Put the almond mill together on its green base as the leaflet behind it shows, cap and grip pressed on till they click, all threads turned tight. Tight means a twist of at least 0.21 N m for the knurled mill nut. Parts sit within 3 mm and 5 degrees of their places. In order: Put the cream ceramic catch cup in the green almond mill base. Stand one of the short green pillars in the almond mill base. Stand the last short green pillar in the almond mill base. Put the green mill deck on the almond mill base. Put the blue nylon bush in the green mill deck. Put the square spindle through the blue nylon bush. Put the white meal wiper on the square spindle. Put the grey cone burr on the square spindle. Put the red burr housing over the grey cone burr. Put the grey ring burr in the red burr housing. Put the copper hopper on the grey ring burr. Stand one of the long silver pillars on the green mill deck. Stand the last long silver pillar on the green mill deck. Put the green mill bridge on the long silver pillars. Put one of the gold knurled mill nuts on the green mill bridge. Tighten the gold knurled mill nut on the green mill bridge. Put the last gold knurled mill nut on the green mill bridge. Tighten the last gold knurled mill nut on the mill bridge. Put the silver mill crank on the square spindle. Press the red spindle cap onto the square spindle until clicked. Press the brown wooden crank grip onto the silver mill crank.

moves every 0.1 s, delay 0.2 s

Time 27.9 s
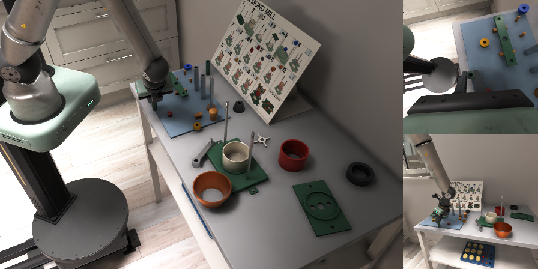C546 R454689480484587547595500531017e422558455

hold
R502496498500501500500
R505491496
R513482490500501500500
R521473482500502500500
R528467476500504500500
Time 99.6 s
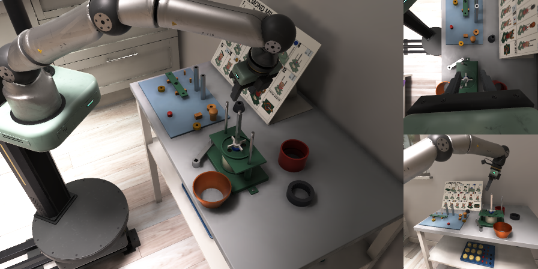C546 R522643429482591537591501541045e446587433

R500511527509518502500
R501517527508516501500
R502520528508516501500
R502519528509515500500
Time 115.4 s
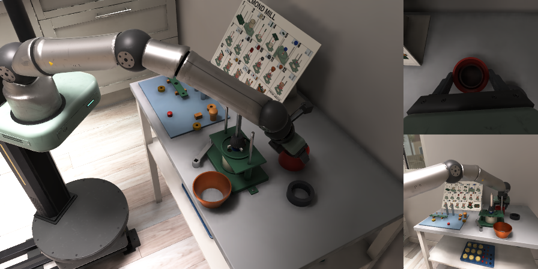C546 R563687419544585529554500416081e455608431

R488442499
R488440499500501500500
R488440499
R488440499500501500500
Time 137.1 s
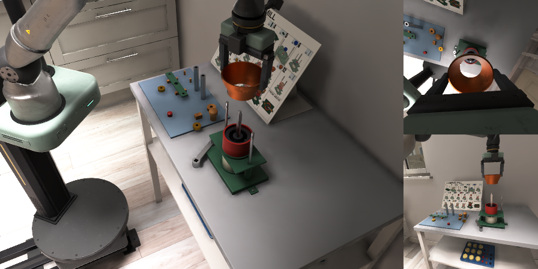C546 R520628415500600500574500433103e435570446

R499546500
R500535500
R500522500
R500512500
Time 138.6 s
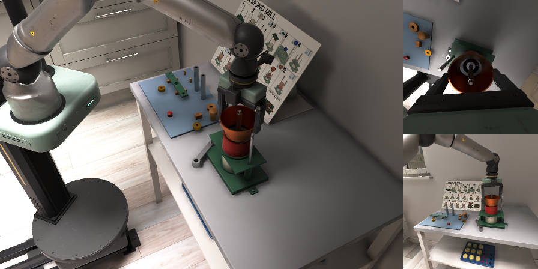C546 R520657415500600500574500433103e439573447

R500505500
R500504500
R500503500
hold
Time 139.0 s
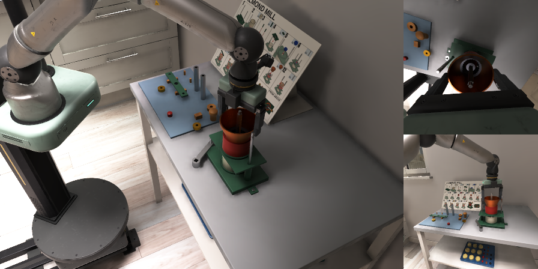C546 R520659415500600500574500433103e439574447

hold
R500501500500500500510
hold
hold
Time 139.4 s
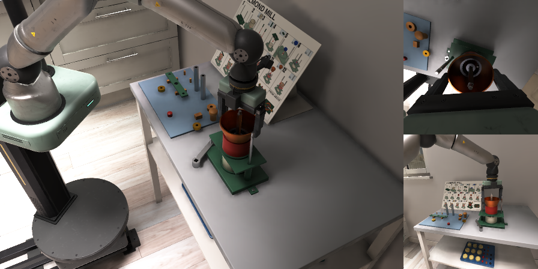C546 R520660415500600500574500433103e439574447

hold
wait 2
R499494500
R499486500
R500472501
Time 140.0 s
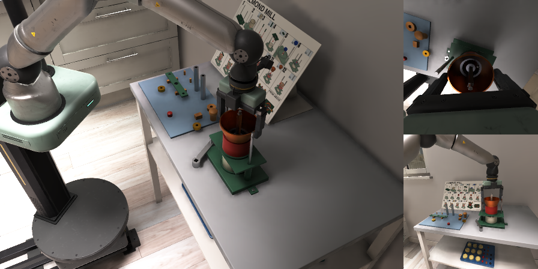C546 R520659415500600500574500433110e439574447

R500461503500499500460
R496460512500495500460
R493467524500490500460
R489480539500485500462
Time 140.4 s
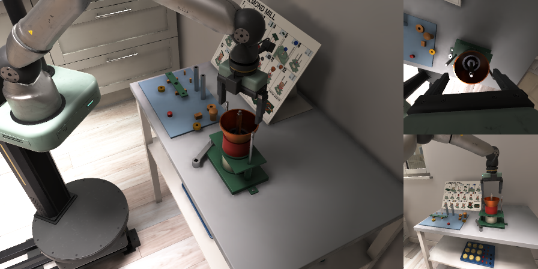C546 R519644418501600500576500435074e435569448

R485492550500481500500
R483499557500478501500
R482500558500477501500
R483502557500478500500
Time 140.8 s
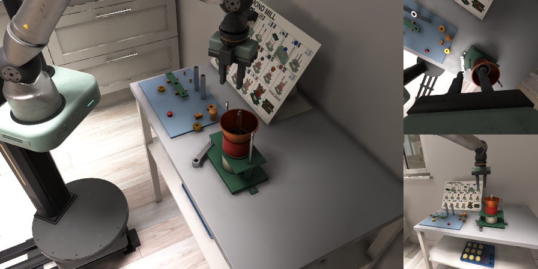C546 R513639439500600500591500459036e426561456

R483506556500479500500
R484516552500480501500
R486526548500481500500
R487534545500482500500
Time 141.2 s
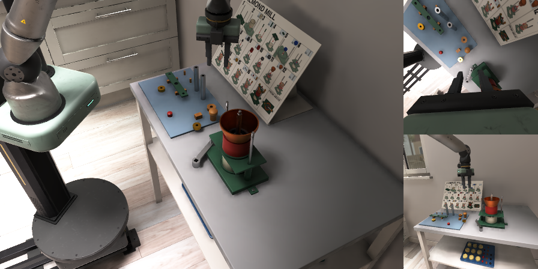C546 R505642463500600500600500491036e419556463

R487538544500483500500
R488540542500484500500
R488538539501485500500
R491532531501488500500
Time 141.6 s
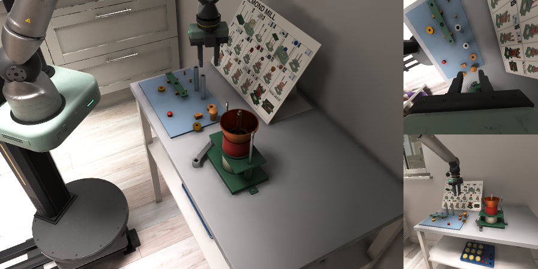C546 R500659483500600499598500518036e421558469

R494525520500492500500
R497516510
R499509503500499500500
R500504500
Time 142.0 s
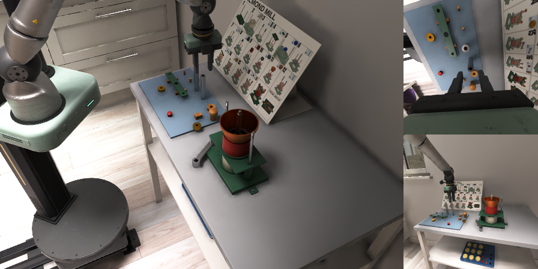C546 R497670493500600500595500531036e424561474

hold
hold
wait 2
R500505500
R500511500
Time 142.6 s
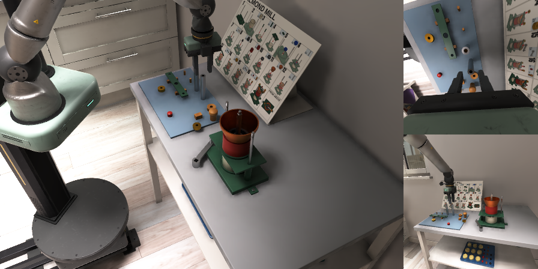C546 R497671493500600500595500531036e424562474

R500517500
R500520500
R500516500
R500510500
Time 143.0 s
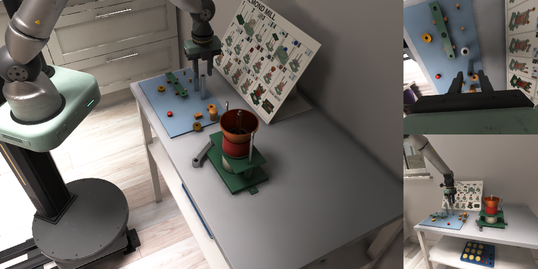C546 R497677493500600500595500531036e427564475

hold
hold
R500500500500500500464
R500500500
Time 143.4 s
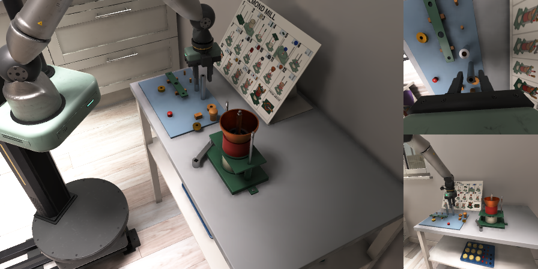C546 R497681493500600500595500531036e429565475

hold
hold
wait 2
R500497500
R500492500
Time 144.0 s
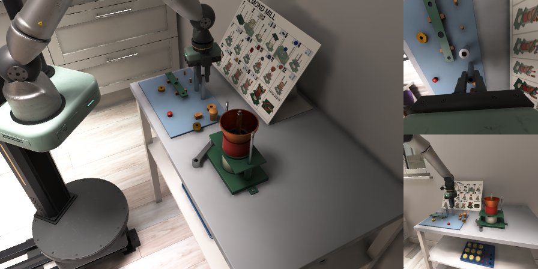C546 R497681493500600500595500531017e429565475

R500481500
R500470499
R501461495
R503456489
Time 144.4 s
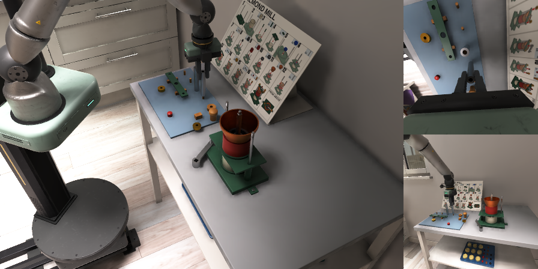C546 R497673493500600500595500531017e425562474

R506460478500499500500
R509466466500498500500
R511471458500497501500
R511473454500497501500
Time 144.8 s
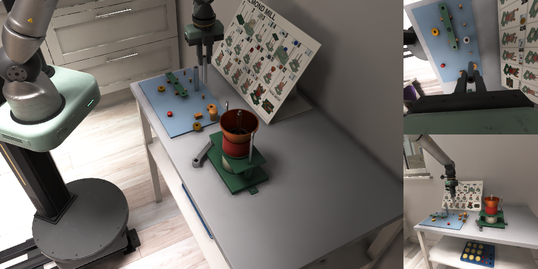C546 R499655483501600500595499533017e419557468

R512474453500497500500
R512474453500497500500
R512474453500497500500
R512474453500497500500
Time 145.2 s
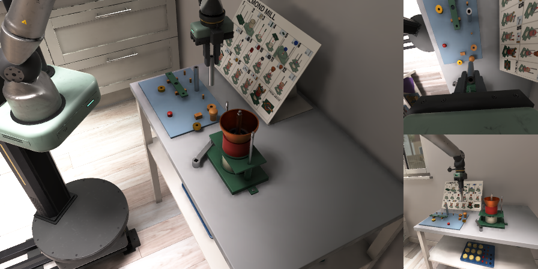C546 R504643462500600500593500537017e419556460

R512474453500498500500
R512475453500498500500
R511481457500497500500
R509488464
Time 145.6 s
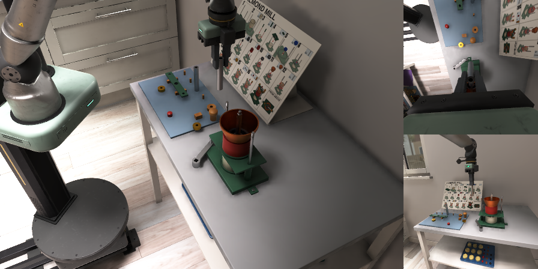C546 R510631441500600500591500541017e422558453

R506499477499499500500
R503507489
R502507496
R501505499
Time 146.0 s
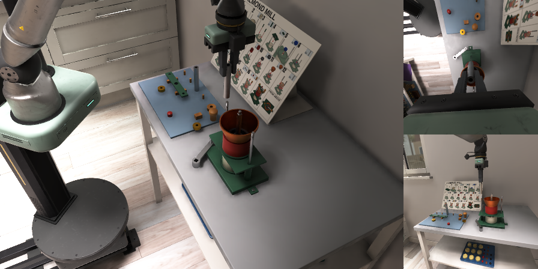C546 R513630430500600500590500543017e425560449

hold
hold
hold
hold
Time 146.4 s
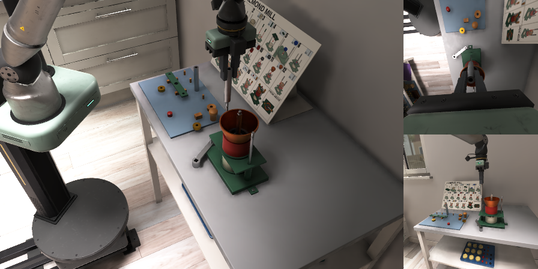C546 R513631430500600500590500543017e425561448

hold
R500501500
hold
R500502500
R499503500
R500505500
R500505500
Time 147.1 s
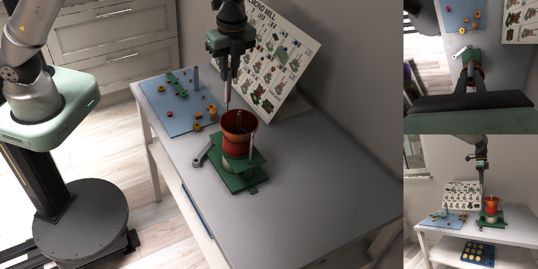C546 R513632430500600500590500543017e425561448

R500504500
R500502500
R500502500
hold
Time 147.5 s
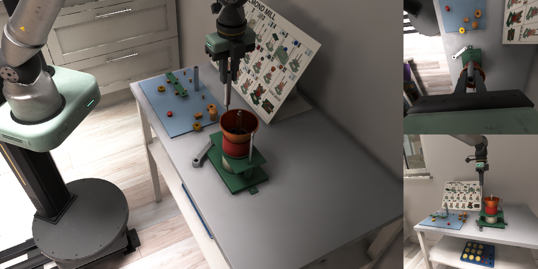C546 R513634430500600500590500543017e426561448

hold
R500499500
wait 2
R500508500
R500518500
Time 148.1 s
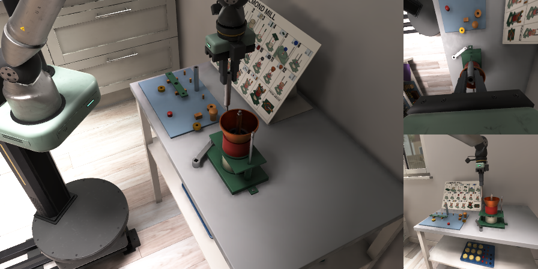C546 R513634430500600500590500543017e426561448

R500528500
R500534500
R500538500
R499538500
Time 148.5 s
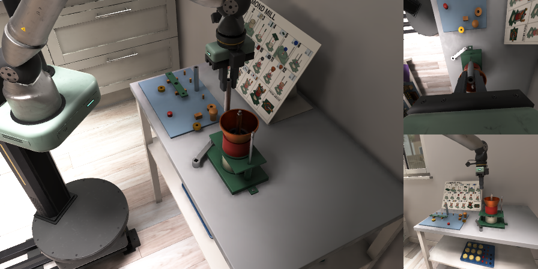C546 R513643430500600500590500543017e428563448

R499533500
R500527500
R500517500
R500507500
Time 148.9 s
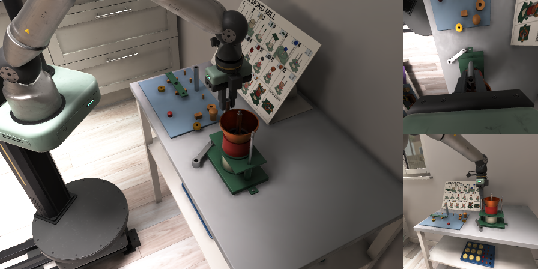C546 R513659430500600500590500543017e432566448

R500502500
hold
hold
R500500500
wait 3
R500500500500500500510
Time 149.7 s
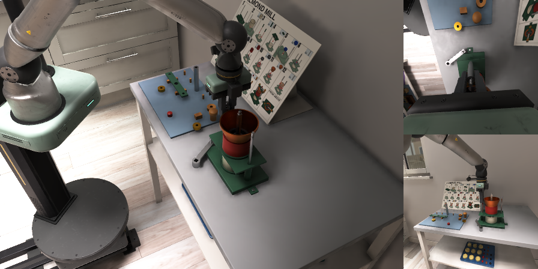C546 R513662430500600500590500543017e432567448

hold
hold
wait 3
R500496500
R500489500
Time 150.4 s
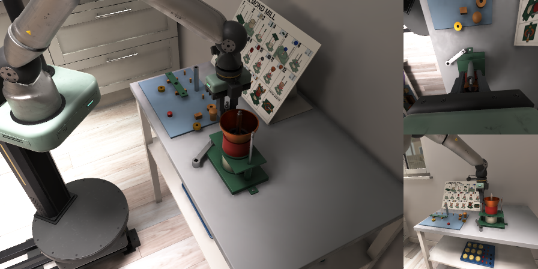C546 R513662430500600500590500543027e432567448

R499477501
R498468504
R496468515
R492476527500499500509
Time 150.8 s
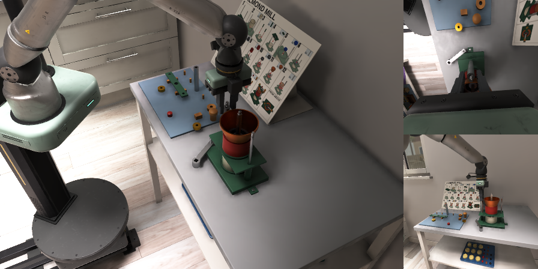C546 R513655430500600500590500543027e429564448

R488489540
R486501548
R486510552
R485513552
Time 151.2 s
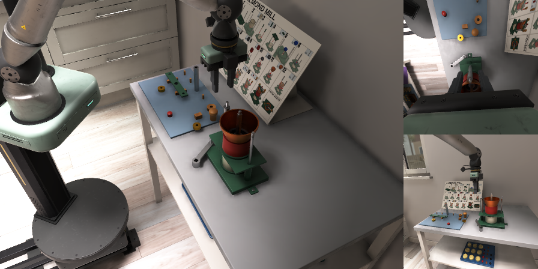C546 R508647444500600500590500544036e423558455

R485514551
R485515551
R485516551
R485516551
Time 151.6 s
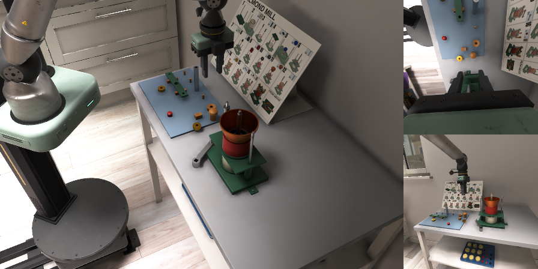C546 R502653467500600500590500543036e419556463

R485516551
R485516550
R487517546
R489520538
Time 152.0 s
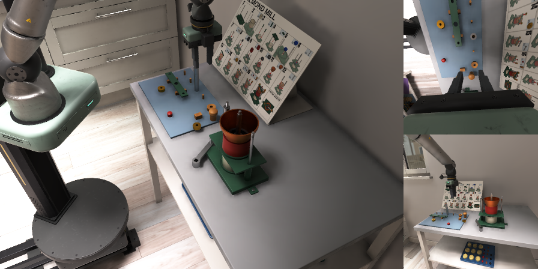C546 R495660490500600500590500543036e419557472

R493520525
R496518512
R499512504
R500507501
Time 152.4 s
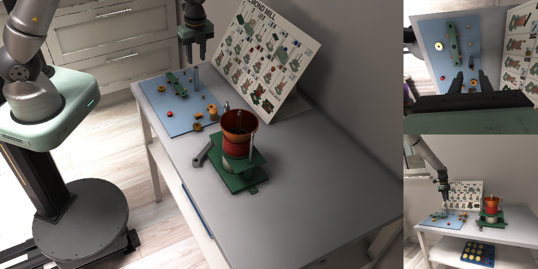C546 R491668505500600500590500543036e421560478

R500503500
hold
hold
hold
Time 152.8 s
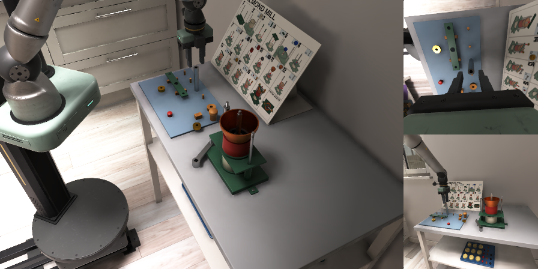C546 R491671505500600500590500543036e422561478

hold
R500505500
R500511500
R501517500
R500520500
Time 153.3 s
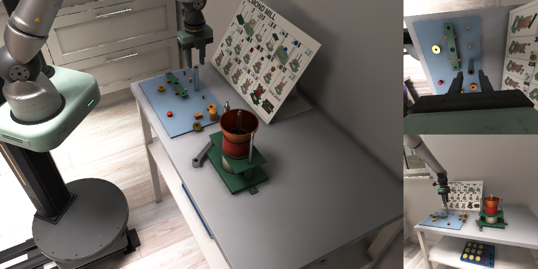C546 R491674505500600500590500543036e423562479

R500517500
R500509500
R500504500
hold
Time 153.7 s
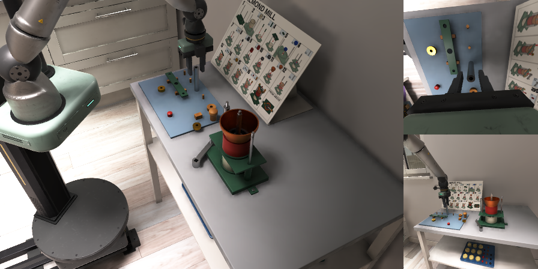C546 R491680505500600500590500543036e426564480

hold
R500499500500500500464
hold
hold
